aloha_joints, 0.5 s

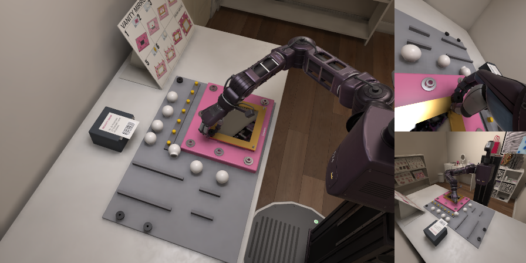R joints 72 51 -80 114 65 -55 22, 486 -92 65, 0 0 -100, 72 70 0, 19, tips 13 23 105, 20 54 105, 5 54 105, -8 35 48, -18 34 44. Torso joints 600. Base. Camera 369 517 943, 15 -55 -82, -95 -32 4
[1.252, 0.887, -1.402, 1.981, 1.134, -0.968, 0.375, 0.23, 0.013, 0.023, 0.105, 0.020, 0.054, 0.105, 0.005, 0.054, 0.105, -0.008, 0.035, 0.048, -0.018, 0.034, 0.044, 0.600, 0.000, 0.000, 0.000]

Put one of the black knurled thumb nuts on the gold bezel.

[1.229, 0.843, -1.401, 2.087, 0.827, -1.203, 0.952, 0.05, 0.014, 0.035, 0.101, 0.019, 0.049, 0.104, 0.005, 0.049, 0.103, -0.008, 0.035, 0.047, -0.018, 0.034, 0.044, 0.600, 0.000, 0.000, 0.000]
